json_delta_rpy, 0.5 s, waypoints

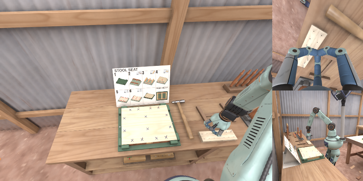R 315 -283 862, 0 0 -100, 100 -3 0, 0, tips 0 -6 132, 5 4 132, -6 3 132. Base. Head -5 48. Camera 48 203 1564, 67 -6 -74, -9 -100 0

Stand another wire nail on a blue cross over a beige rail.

{"arm": {"position": {"x": 26.8, "y": 99.5, "z": 48.4}, "rotation": {"roll": -0.1, "pitch": 0.2, "yaw": -15.2}, "grip": 0.13, "thumb": {"thumb_x": 0.0, "thumb_y": 17.8, "thumb_z": -15.6}, "index": {"index_x": -22.8, "index_y": -14.3, "index_z": -24.8}, "middle": {"middle_x": 23.4, "middle_y": -13.0, "middle_z": -25.7}}, "base": {"forward": 0.0, "left": -0.1, "turn_left": 0.0}}
